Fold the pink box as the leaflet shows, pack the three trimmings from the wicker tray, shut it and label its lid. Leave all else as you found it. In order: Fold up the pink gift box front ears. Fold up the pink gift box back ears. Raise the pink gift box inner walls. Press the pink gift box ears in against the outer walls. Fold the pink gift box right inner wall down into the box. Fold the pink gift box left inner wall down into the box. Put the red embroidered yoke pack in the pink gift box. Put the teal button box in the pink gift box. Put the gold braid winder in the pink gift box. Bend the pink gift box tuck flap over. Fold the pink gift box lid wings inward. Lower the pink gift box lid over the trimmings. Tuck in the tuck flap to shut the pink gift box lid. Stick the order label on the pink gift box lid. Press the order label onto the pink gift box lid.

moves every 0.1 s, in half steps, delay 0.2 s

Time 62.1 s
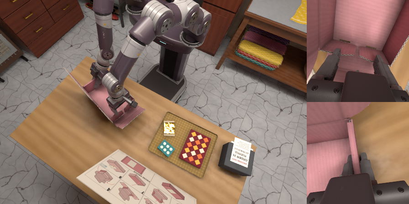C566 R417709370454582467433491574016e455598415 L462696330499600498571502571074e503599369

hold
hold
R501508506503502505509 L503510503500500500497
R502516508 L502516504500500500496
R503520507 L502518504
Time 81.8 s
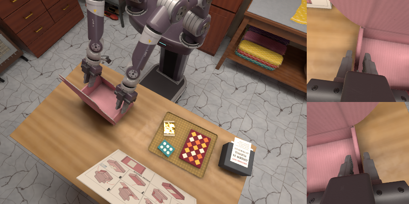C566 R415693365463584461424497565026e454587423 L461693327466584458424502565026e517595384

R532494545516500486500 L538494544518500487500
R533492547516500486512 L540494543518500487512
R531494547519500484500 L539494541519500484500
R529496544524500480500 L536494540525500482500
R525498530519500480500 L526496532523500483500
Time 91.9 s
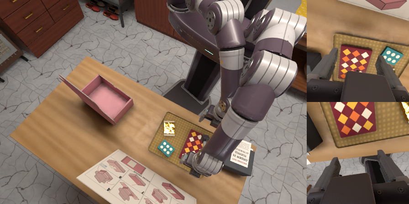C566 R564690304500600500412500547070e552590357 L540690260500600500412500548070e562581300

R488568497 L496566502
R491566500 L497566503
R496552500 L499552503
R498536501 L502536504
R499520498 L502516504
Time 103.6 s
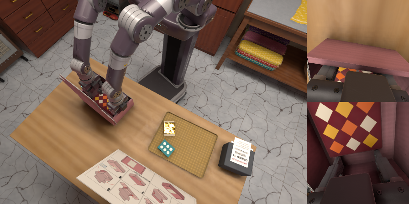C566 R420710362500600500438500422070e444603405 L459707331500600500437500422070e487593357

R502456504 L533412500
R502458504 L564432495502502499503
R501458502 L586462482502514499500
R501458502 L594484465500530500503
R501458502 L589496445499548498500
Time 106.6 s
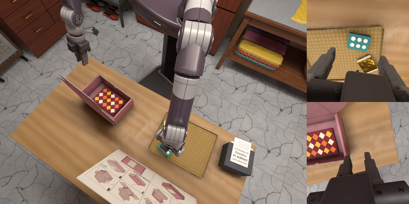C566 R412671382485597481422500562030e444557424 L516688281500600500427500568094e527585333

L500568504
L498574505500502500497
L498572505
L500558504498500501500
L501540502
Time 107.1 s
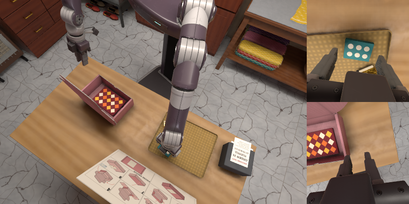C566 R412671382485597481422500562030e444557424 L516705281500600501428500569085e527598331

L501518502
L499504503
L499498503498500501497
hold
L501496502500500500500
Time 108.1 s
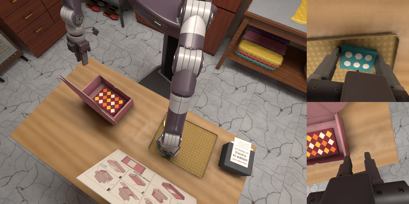C566 R412671382485597481422500562030e444557424 L516712281500600500428500569076e527607331

L501496502
L501498502500500500497
hold
L499496503500500500497
hold
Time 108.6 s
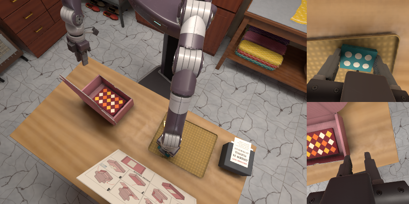C566 R412671382485597481422500562030e444557424 L516713281500600500428500569070e527607331

L500496504499500498497
L502498504
hold
L501498502498500501497
hold
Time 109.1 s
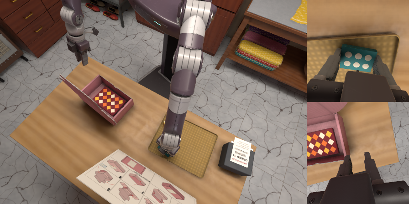C566 R412671382485597481422500562030e444557424 L516712281500600500428500569069e526607331

L499496503500500500500
hold
hold
L502466504
L498434505
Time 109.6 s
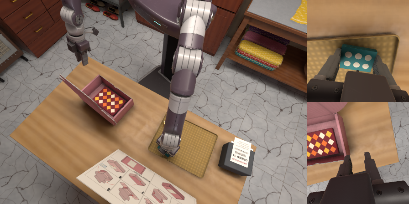C566 R412671382485597481422500562030e444557424 L515712281500600500428500569069e526607331

L482408519
L464406541500498500500
L440428565
L422460584503496501500
L414478595503496501500
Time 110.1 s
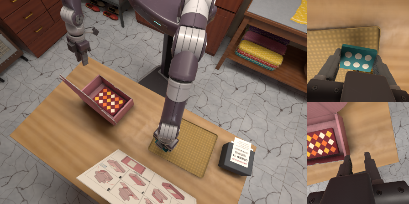C566 R412671382485597481422500562030e444557424 L509694289500600499427501568069e522586336

L410482597502496499500
L408482597500496500500
L408482597501496502500
L408482597
L407484594503496501500
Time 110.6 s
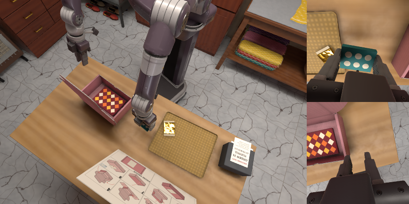C566 R412671382485597481422500562030e444557424 L488689310500600499425501566069e510576345

L400488588
L396494581503496501500
L392496576
L394498576501498502500
L391498575
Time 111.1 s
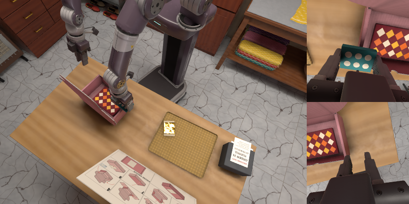C566 R412671382485597481422500562030e444557424 L464687332501600500423501563069e495573359

L392502576
L397516572
L410538564
L442576540
L473602519
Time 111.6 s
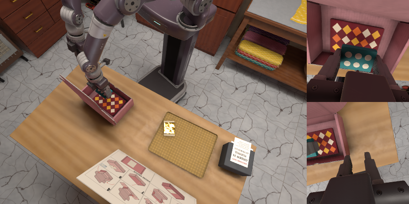C566 R412671382485597481422500562030e444557424 L435691352501600500422501563069e477583374

L496586506
L502550504
L501520502
L503510501
L503504501
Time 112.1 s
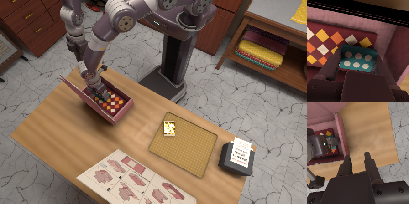C566 R412672382485597481422500562030e444557424 L431708354500600500422500563069e474598374

L500502500500500500512
hold
L503498501
hold
hold
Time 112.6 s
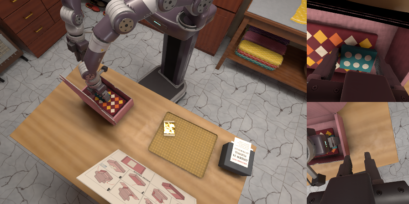C566 R412672382485597481422500562030e444557424 L431709354500600500422500563081e474600374

hold
L501466502
L503432501
L512400501
L530394499
L569420492
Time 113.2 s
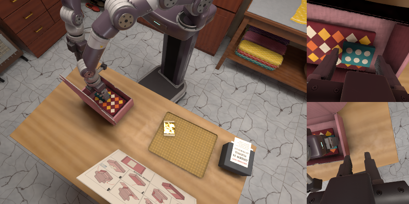C566 R412672382485597481422500562030e444557424 L431702354500600500422500563081e474594374

L605460484
L623488465501508497500
L621496446501518497504
L617500435499528498500
L613500435499534498500
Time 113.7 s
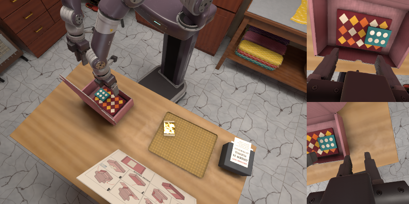C566 R412671382485597481422500562030e444557424 L453687348499600500425500566082e488571369

L615500434499538498500
L615502434499540498505
L615502434499540498500
L615500434499540498500
L615500434499540498500
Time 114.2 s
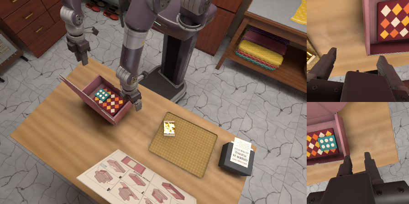C566 R412671382485597481422500562030e444557424 L482687331499600500450499586090e505568355

L615500434499540498504
L607500437499540498500
L599500443499540498500
L580500454497540499500
L559500466497538499500
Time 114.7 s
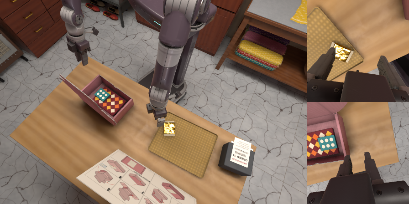C566 R412671382485597481422500562030e444557424 L507687315499600501480499598094e520569346

L532498483498524496500
L511498495498510496500
hold
L502498504
L502500504
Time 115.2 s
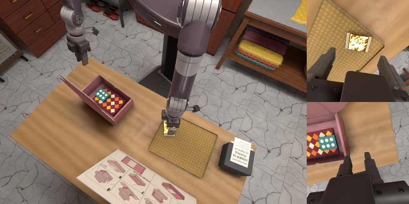C566 R412671382485597481422500562030e444557424 L520688307500600500505500600094e528571343

L501516502
L499536503
L499556503
L499568503
L501574502
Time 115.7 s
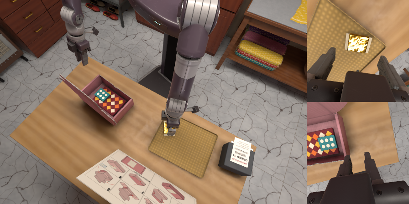C566 R412671382485597481422500562030e444557424 L520692307500600500505500600094e528574341

L501572502
L502558504
L499536503
L499518503
hold
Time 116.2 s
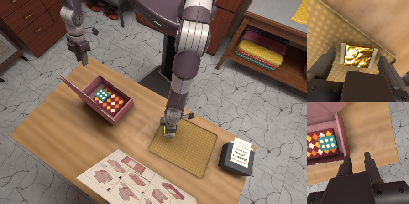C566 R412671382485597481422500562030e444557424 L520710307500600500505500600094e527589336

hold
L502496504500500500497
hold
L501498502500500500497
hold
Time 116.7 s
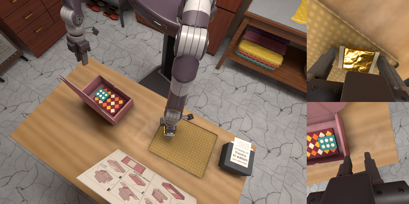C566 R412671382485597481422500562030e444557424 L520712307500600500505500600091e527592336

L499498503498500501497
hold
L501496502500500500497
hold
L501498502500500500497
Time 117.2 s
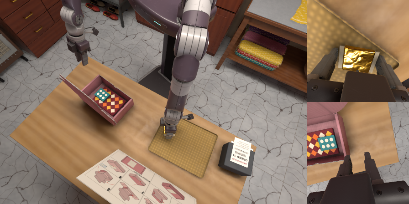C566 R412671382485597481422500562030e444557424 L520712307500600499505501600085e527591336

hold
L499498503500500500497
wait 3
L499470503
L497438503500498500500
L482410508500482500500
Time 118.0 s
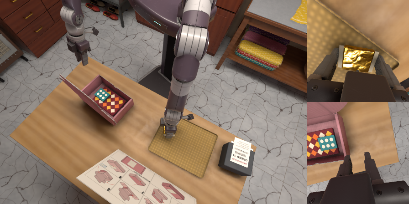C566 R412671382485597481422500562030e444557424 L520712307500600500505500600080e527591336

L460404518500464500500
L428426529500452500500
L399456540500448500500
L387474546501448502500
L384478545501448502500
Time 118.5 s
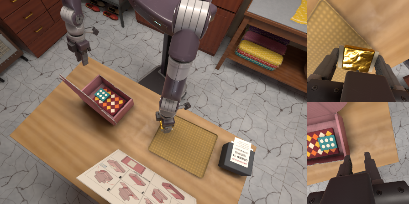C566 R412671382485597481422500562030e444557424 L512694310500600499484501599080e522575343

L385478547501448502500
L386480548501448502500
L387484552501448502500
L387488557501450502500
L391494559501466502500
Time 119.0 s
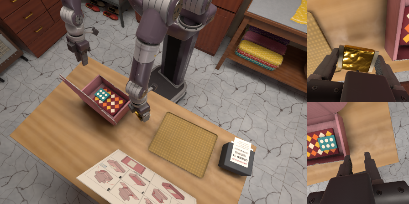C566 R412671382485597481422500562030e444557424 L483688321500600499441501581080e504572353

L392500561501482502500
L400518560
L412542554
L445576534
L478600515
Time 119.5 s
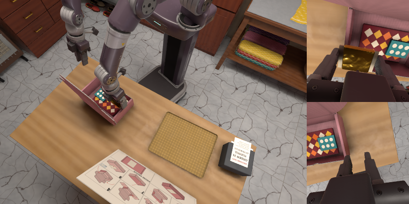C566 R412671382485597481422500562030e444557424 L453690337501600500422501563080e486579365

L495584504
L501548502
L501520502
L501510502
L501504502
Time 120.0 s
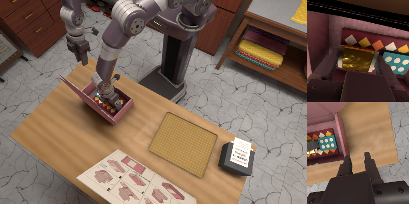C566 R412672382485597481422500562030e444557424 L448707340500600500422500563080e482593364

L500500500500500500512
hold
hold
hold
hold
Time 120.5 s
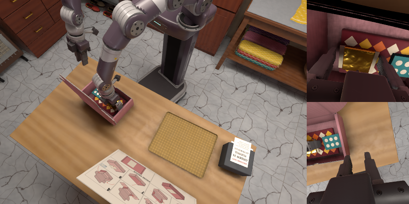C566 R412671382485597481422500562030e444557424 L448709340500600500422500563092e481595364

hold
L503472501
L503446501
L509418500
R504494500 L521410497
R510474489498500501500 L547420487499500503500
R519450474 L572444480499500507491
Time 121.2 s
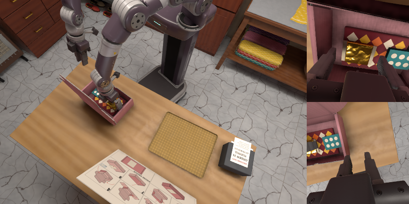C566 R412671382485597481422500562030e444557424 L449697340500600500422500563092e485581365

R529426458498500501500 L587458473500498513500
R536410448499500503500 L588472470500498520492
R538404443497500503500 L577500467499498522500
R536404444 L561528465498500523496
R532406441497500499500 L541540470496500524500
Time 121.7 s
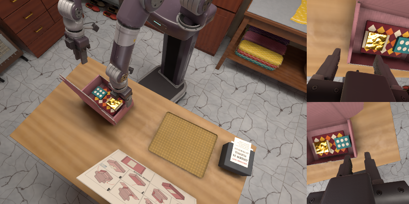C566 R418655373483597480422500562030e453548427 L467685334488599499422491562074e501568360

R529414434497500499500 L526534479496500524500
R521440417496500502500 L513518490496500515500
R512468402
R500494396
R494508401496500502500 L497498503500500500500
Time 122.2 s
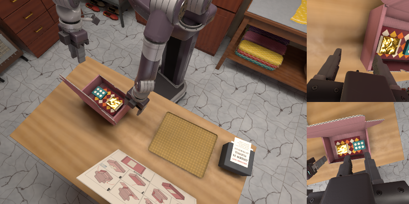C566 R425636356482596478422500563030e459547425 L476693327471596497424479562070e511576357

R493512422 L499498503
R495508443495498503500
R498504472
R499502494
hold
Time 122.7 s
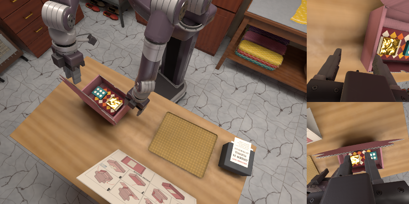C566 R424636332481595477422500562030e458566410 L476693327471596497424479562070e511576358

hold
hold
hold
R499500503
hold
hold
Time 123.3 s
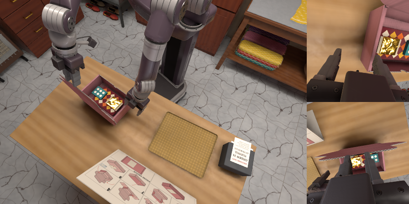C566 R424636332481595476422500562030e458566410 L476693327471596497424479562070e511576358

R500498504
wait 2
L501512502
R499500503 L502524499
R492516502500502500500 L502522499
R485530500 L500514500
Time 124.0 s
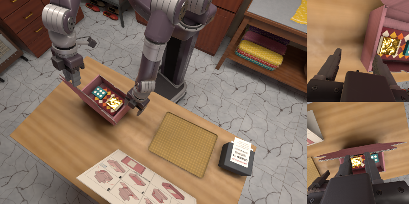C566 R423637332481595476422500562030e457566410 L476694327471596497424479562070e511579357

R491528504 L501508502
R503516512 L501506502
R515512524 L501506502
R525516535
R532526545504500498500
